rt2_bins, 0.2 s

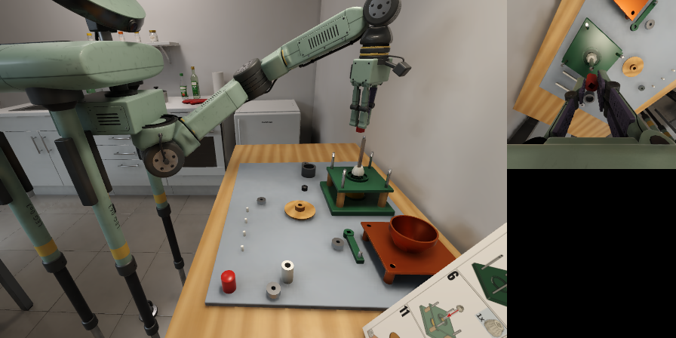R 797 10 260, 0 0 -100, -80 -61 0, 20. Base. Camera 551 -617 429, -7 89 -45, 100 6 -4

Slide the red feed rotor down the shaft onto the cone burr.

0 130 126 126 128 128 128 233 128 128 128
